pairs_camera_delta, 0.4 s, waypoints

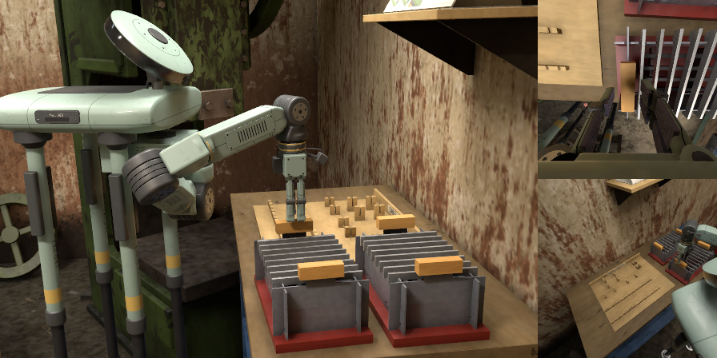R 60 77 1397, 3 97 26, 15 25 -96, 41. Base. Camera 630, -3 -97 -26

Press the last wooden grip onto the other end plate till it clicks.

position x=-35 y=-56 z=+5 rotation rx=+0.1 ry=-0.1 rz=+0.3 grip=+56 | base forward=+0 left=+0 turn_left=+0.0
